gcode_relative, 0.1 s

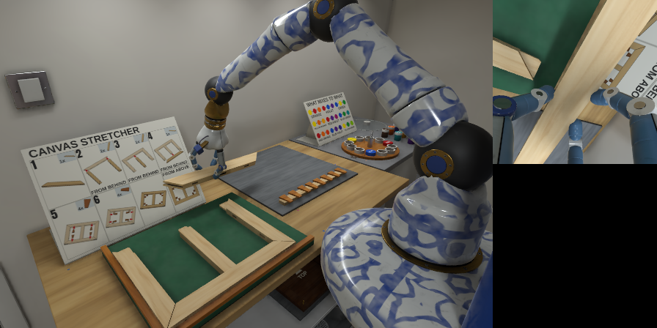R 648 81 934, 25 4 -97, 97 -2 24, 45, tips 0 -35 147, 24 15 145, -24 15 145. Base. Camera -52 533 1325, 69 -59 -42, -66 -75 -2

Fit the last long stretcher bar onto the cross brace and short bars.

G91 G1 X-1.6 Y24.7 Z-3.2 A0.0 B1.2 C0.2 S30.2
